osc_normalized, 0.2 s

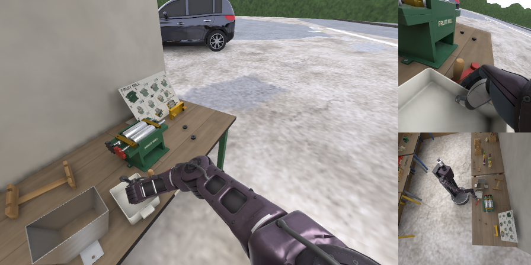R 615 -55 35, 39 23 -89, 42 -91 -5, 15, tips 13 24 104, 17 53 106, 3 51 105, -11 50 101, -24 50 92. Base. Head -29 38. Camera 127 -43 691, 68 -38 -62, -49 -87 0

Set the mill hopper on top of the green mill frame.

[0.000, 0.000, 0.000, 0.000, 0.000, 0.000, 0.42, -0.004, 0.017, 0.004, 0.001, -0.021, 0.003, 0.001, -0.006, 0.000, 0.001, 0.007, 0.003, 0.002, -0.007, 0.000, 0.000, 0.000, 0.000, 0.000, 0.000]
